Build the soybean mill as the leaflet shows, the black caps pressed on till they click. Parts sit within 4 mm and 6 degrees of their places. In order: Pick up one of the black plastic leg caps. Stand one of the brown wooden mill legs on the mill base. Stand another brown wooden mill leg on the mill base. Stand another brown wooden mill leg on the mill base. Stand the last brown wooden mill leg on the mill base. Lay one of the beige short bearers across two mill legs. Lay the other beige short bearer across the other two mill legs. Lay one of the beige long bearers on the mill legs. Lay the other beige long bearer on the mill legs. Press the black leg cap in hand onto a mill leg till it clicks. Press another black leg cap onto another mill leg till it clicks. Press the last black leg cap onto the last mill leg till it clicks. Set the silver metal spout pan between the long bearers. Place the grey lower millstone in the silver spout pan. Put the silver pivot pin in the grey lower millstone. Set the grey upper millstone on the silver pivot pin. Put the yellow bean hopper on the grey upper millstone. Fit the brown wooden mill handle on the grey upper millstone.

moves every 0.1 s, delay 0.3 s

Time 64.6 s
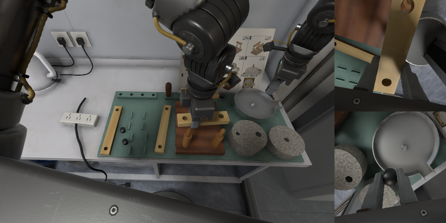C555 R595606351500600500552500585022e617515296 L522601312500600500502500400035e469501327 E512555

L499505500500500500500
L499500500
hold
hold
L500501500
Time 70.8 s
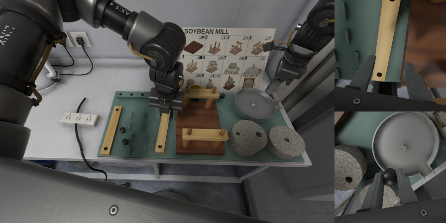C555 R596606351500600500552500585022e617515296 L497631333500600499599500486048e446529343 E512555

L500506500
hold
hold
L500507500
L500515500
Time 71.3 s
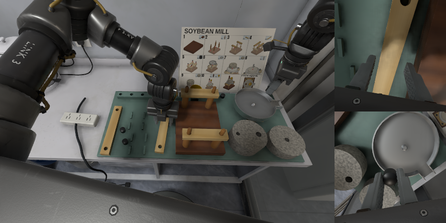C555 R595606351500600500552500585022e617515296 L496639334500600500599500487048e446536345 E512555

L499520500
L500518500
L500513500
L500508499
hold
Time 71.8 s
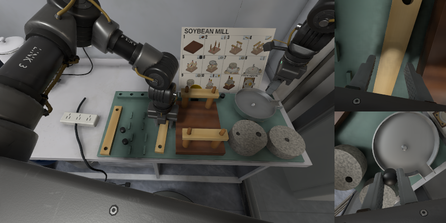C555 R595606351500600500552500585022e617515296 L496646334500600500599500487048e447541345 E512555

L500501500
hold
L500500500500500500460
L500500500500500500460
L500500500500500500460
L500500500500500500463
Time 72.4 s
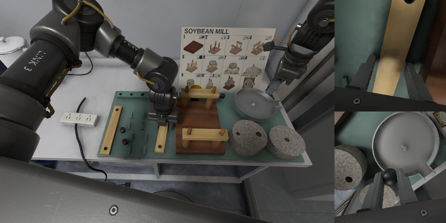C555 R595606351500600500552500585022e617515296 L496648334500600500599500486048e447543345 E512555

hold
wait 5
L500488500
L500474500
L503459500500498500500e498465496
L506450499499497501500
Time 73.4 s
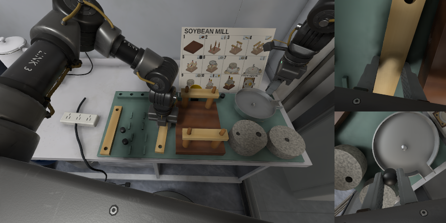C555 R595606351499600500552500585022e617515296 L496645334500600500599500487035e447542345 E512555

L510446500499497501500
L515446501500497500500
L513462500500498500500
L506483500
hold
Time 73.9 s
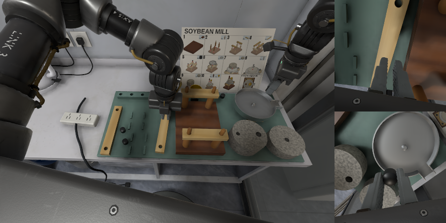C555 R595606351500600500552500585022e617515296 L500623334500600500600500491000e447524342 E512555

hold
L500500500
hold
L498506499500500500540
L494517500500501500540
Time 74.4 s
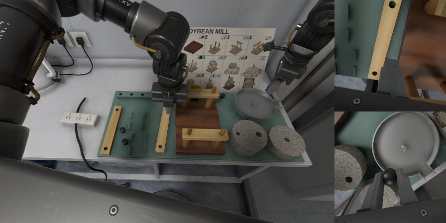C555 R595606351500600500552500585022e617515296 L501619334500600500600500491000e448521341 E512555

L490531500500502500540
L487542500500503500532
L488542499500503500500
L492534499
L496521500
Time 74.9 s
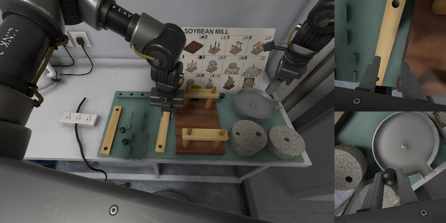C555 R595606351500600500552500585022e617515296 L498629334500600500599500489046e447529343 E512555

L499509500
hold
hold
hold
L500508499
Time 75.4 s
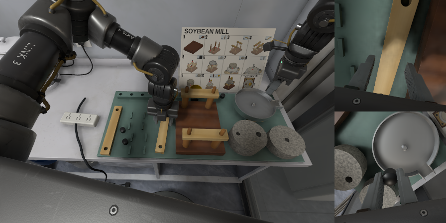C555 R595606351500600500552500585022e617515296 L496639334500600500599500487050e446537345 E512555

L500516499501501499500
L500520500e503513501
L500518501
L500513500
L500508499
L500504500
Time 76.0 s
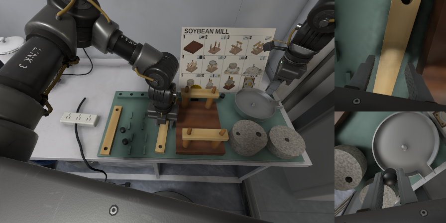C555 R595606351500600500552500585022e617515296 L496647334500600501599500487050e447541345 E512555

hold
hold
L500500500500500500460
L500499500500500500460
L500499500500500500460
L500500500500500500464
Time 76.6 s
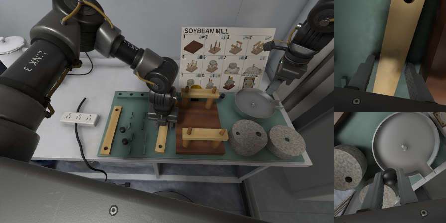C555 R595606351500600500552500585022e617515296 L496648334501600501599500487050e447543345 E512555

hold
hold
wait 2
L500488499500499500500
L500474499
L503458500500498500500
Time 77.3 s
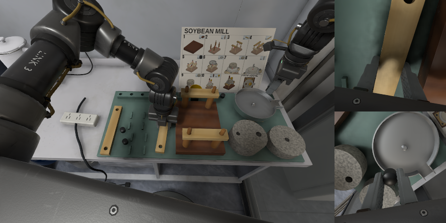C555 R595606351500600500552500585022e617515296 L496648334500600501599500487035e447543345 E512555

L506450500500498500500
L510445500500497500500e500457492
L514445500499497500500e505457489
L519446500499497500500
L523448500500497500500
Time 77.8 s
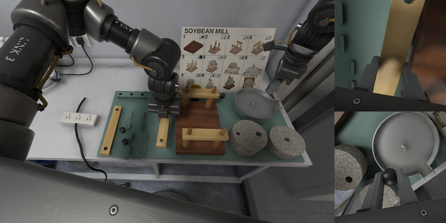C555 R596606351500600500552500585022e617515296 L498629334501600501600499490035e446528343 E512555

L527451500500497501500
L530456501500498500500
L532474501500497500500
L531494501500497500500
L520512501
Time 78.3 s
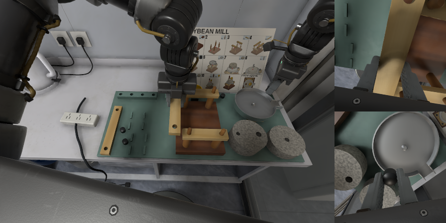C555 R595606351500600500552500585022e617515296 L511602334501600501600499495035e452511337 E512555

L508518501
L501514501
hold
hold
hold
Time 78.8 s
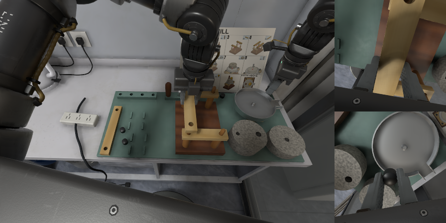C555 R595606351499600500552500585022e617515296 L518606334500600500600500498035e461514336 E512555

hold
L500501500
L500503500
L500505500
L500505500e502501500
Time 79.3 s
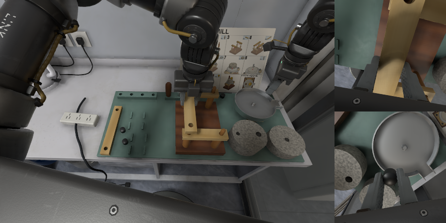C555 R595606351499600500552500585022e617515296 L519607335500600500600500498035e461514336 E512555

L500506500e502501500
L500506499
L500506499
L500506500
L500506500
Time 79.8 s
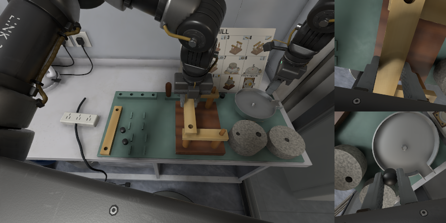C555 R595606351499600500552500585022e617515296 L519610335500600500600500498035e462515336 E512555

L500506500
L500505500
L500505500
L500506499
L500506499
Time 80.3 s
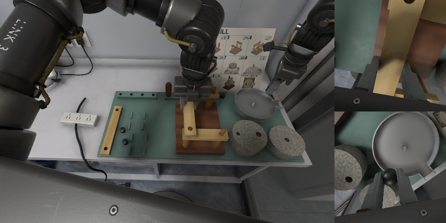C555 R595606351500600500552500585022e617515296 L519613335500600500600500498035e462518337 E512555

L500506500
L500506500
L500504500
hold
hold
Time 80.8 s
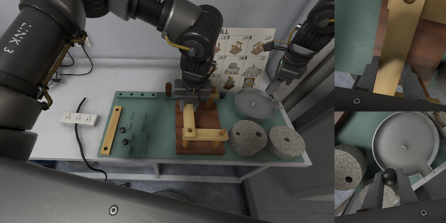C555 R595606351500600500552500585022e617515296 L519616335500600500600500498035e463520338 E512555

L500502500500500500513
hold
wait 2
L499497500
L499484499
L495474499
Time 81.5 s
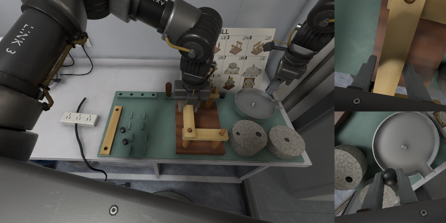C555 R595606351499600500552500585022e617515296 L519617335500600501600500497048e463520338 E512555

L479474500
L462484500
L449501501e454496507
L445515501499501500500e452505508
L444523501e452512508
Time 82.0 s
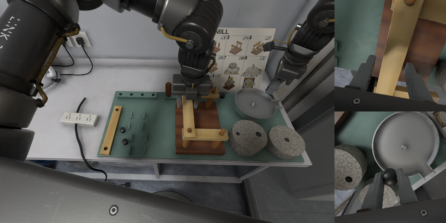C555 R595606351499600500552500585022e617515296 L513608335500600501600500497048e454514338 E512555

L444524501e451515506
L444524500e450516504
L443524500e449517501
L443524500
L443524501
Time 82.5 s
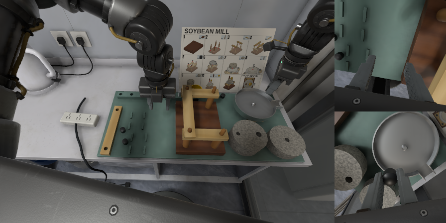C555 R595606351499600500552500585022e617515296 L487616335501600500600500497048e430519341 E512555

L444524500
L444524500500501500500
L445524500
L450523500500501501503e451526482
L465522500500500501500
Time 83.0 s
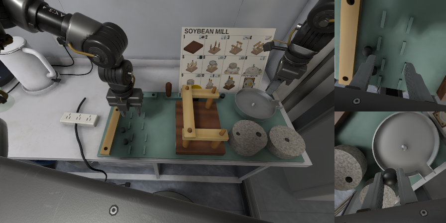C555 R595606351499600500552500585022e617515296 L459628335501600500600499496048e403529337 E512555

L480520500
L493512501
hold
hold
hold
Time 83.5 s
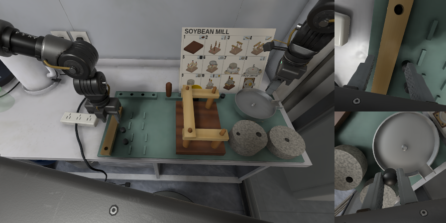C555 R596606351500600500552500585022e617515296 L440639335500600500600500496051e388539331 E512555

hold
hold
L500501500
L500507500
L499515500
